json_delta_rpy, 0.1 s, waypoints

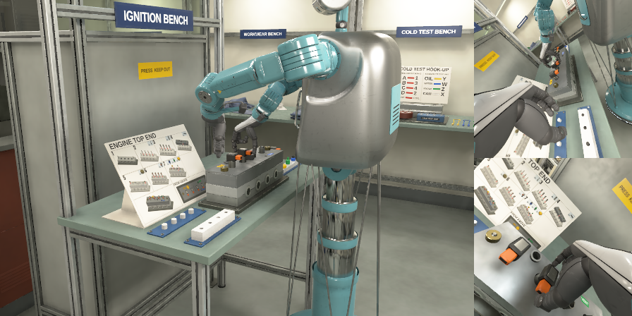R 367 40 184, -1 -3 -100, 100 0 -1, 44, tips 15 6 125, 15 86 126, 6 43 72. L 270 397 265, 0 0 -100, -50 87 0, 32, tips 16 -23 124, 24 -70 125, 6 -70 125. Base. Camera -383 1492 572, 46 -85 -25, -88 -47 0

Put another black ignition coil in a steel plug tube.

{"right": {"position": {"x": 0.1, "y": -2.2, "z": 21.0}, "grip": 0.46, "thumb": {"thumb_x": -0.1, "thumb_y": 0.7, "thumb_z": 0.0}, "index": {"index_x": 0.0, "index_y": 0.3, "index_z": 0.0}, "middle": {"middle_x": 0.0, "middle_y": 0.5, "middle_z": 1.9}}, "left": {"position": {"x": 0.2, "y": -0.2, "z": -0.5}, "rotation": {"roll": 0.3, "pitch": -0.1, "yaw": -0.2}, "grip": 0.34, "thumb": {"thumb_x": 0.1, "thumb_y": -0.1, "thumb_z": 0.0}, "index": {"index_x": 0.0, "index_y": -0.1, "index_z": 0.0}, "middle": {"middle_x": 0.2, "middle_y": -0.5, "middle_z": -0.4}}, "base": {"forward": -0.2, "left": -0.2, "turn_left": 0.0}}
